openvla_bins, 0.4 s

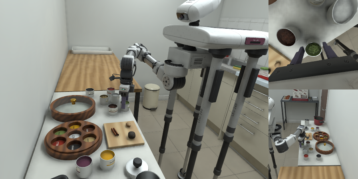R -52 78 987, -7 93 37, 16 -35 92, 64. Base. Camera 485, 7 -92 -38

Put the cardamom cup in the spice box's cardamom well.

128 128 128 128 128 128 102 128 128 128
